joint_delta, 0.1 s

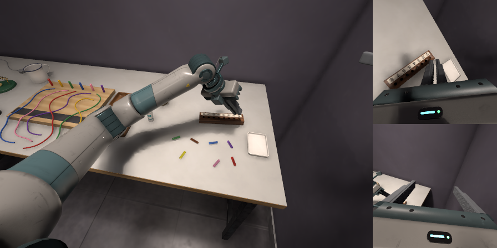R joints 142 -12 124 136 -57 -91 42, 597 -373 379, 93 23 -28, 24 -97 0, 128. L joints 61 16 -56 95 -118 77 -135, 678 -79 90, 26 -56 -79, -39 -81 44, 8. Torso joints 690. Camera 134 15 565, 67 14 -73, 20 -98 0

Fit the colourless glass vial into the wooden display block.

L499501478516450472426498
